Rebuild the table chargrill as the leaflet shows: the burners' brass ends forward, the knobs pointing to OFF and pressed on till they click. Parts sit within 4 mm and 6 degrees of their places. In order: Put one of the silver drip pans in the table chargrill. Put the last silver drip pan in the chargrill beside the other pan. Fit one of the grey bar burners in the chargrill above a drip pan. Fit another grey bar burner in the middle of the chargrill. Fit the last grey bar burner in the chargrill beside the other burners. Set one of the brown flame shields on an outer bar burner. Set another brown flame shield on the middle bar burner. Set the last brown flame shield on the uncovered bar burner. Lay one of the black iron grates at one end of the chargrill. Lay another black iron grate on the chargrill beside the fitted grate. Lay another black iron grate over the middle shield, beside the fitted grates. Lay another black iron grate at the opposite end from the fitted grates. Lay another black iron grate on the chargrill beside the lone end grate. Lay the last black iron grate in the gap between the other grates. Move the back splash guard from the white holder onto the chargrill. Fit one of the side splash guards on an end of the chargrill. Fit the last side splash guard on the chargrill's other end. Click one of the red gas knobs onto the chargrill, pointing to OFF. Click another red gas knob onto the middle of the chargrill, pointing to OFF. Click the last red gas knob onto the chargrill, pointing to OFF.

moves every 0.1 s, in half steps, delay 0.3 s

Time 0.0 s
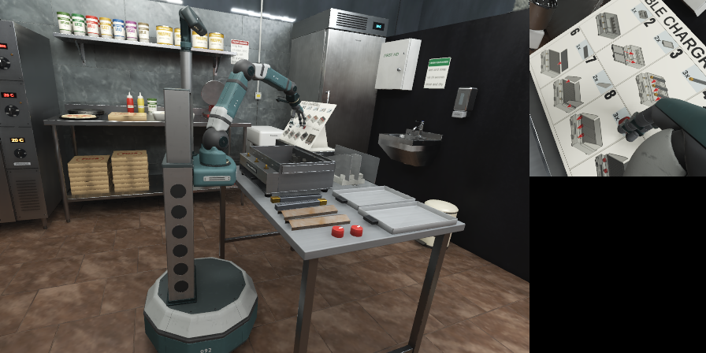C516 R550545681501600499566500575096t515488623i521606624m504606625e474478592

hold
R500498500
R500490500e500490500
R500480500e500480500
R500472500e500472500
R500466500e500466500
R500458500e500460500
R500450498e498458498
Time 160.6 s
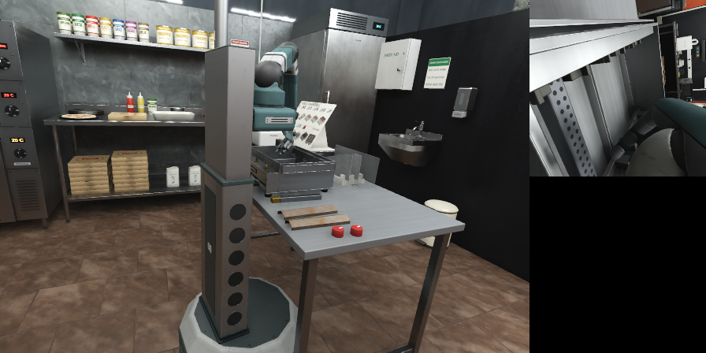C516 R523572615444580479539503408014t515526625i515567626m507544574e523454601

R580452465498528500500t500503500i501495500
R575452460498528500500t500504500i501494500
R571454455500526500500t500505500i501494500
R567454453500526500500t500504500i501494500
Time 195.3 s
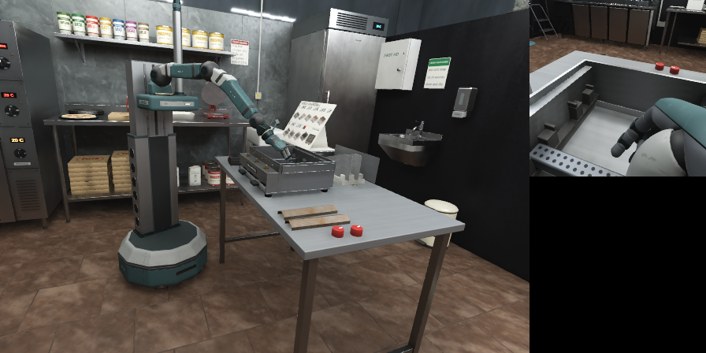C516 R532574586551581528537508408019t515523624i515570625m506544574e429479630

R475452507479476512500t500497500i499503500
R475454509479476512500
R475454509479476512500t500498500
R475454507479476512500
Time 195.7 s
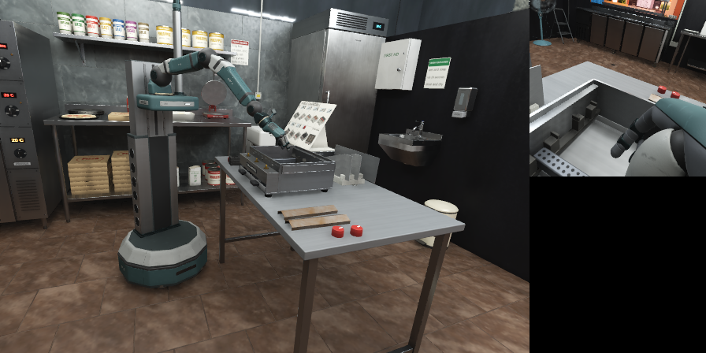C516 R526561587543588523550498413017t515524624i515570625m506543574e427464631

R475454507479478512500i500501500
R477458508481480510500
R481464508483482510500
R485472506487486509500
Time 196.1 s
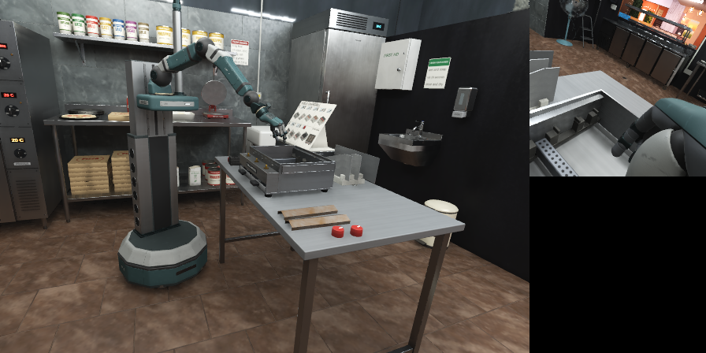C516 R520551588532594514565489424020t515522624i515571625m506544574e423452632

R492480503491490505500
R496490502
hold
hold
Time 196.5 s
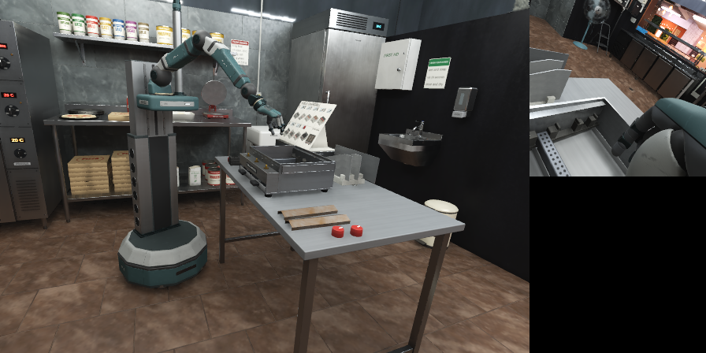C516 R516544589525597506574485434021t515522624i515572625m506544574e419444634

hold
B504500499
B516500494
B530500489
B536500487
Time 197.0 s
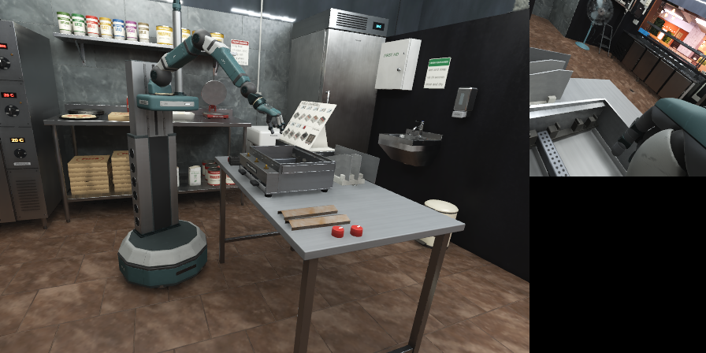C516 R516544589524597505575485435021t515522624i515572625m506544574e419443635

B530500489
B515500493
hold
hold
